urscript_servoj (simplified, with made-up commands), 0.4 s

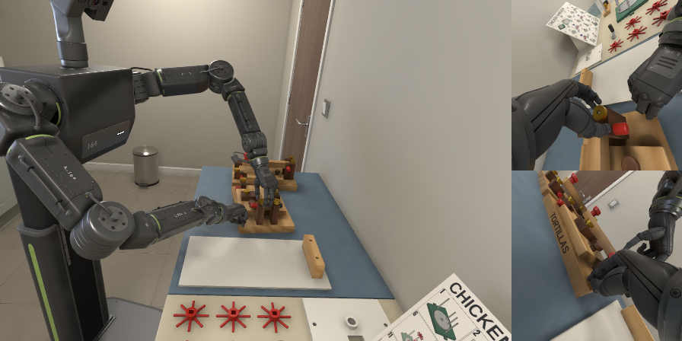R joints 50 16 -90 84 -4 -21 48, 502 129 897, 41 30 -86, 36 81 45, 0, tips 15 44 101, 21 48 107, 4 35 101, -8 37 46, -19 36 42. L joints 106 38 -140 94 98 -13 5, 557 168 980, 0 1 -100, -71 70 0, 36, tips 12 -15 105, 20 -64 105, 5 -64 105, -9 -34 56, -18 -32 50. Torso joints 829. Base. Camera 672 -680 1469, -16 90 -41, 97 21 10
right: servoj([0.8699, 0.2807, -1.5648, 1.4677, -0.0711, -0.3735, 0.8438])
right: rq_move(255)
right: set_thumb([0.015, 0.044, 0.101])
right: set_index([0.021, 0.048, 0.107])
right: set_middle([0.004, 0.035, 0.101])
right: set_ring([-0.008, 0.037, 0.046])
right: set_little([-0.019, 0.036, 0.042])
left: servoj([1.8550, 0.6690, -2.4493, 1.6492, 1.7105, -0.2321, 0.0940])
left: rq_move(140)
left: set_thumb([0.012, -0.015, 0.105])
left: set_index([0.020, -0.064, 0.105])
left: set_middle([0.005, -0.064, 0.105])
left: set_ring([-0.009, -0.034, 0.056])
left: set_little([-0.018, -0.032, 0.050])
set_torso([0.829])
set_base([0.000, 0.000, 0.0000])

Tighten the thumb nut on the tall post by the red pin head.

right: servoj([0.8676, 0.2586, -1.5812, 1.4166, -0.0691, -0.3659, 0.8371])
right: set_thumb([0.014, 0.046, 0.100])
right: set_index([0.018, 0.035, 0.102])
right: set_middle([0.005, 0.036, 0.102])
right: set_ring([-0.008, 0.035, 0.049])
right: set_little([-0.018, 0.034, 0.045])
left: servoj([1.8247, 0.7032, -2.3791, 1.7261, 1.0524, -0.3697, 0.9216])
left: rq_move(139)
left: set_thumb([0.013, -0.014, 0.105])
set_base([0.000, 0.000, -0.0001])
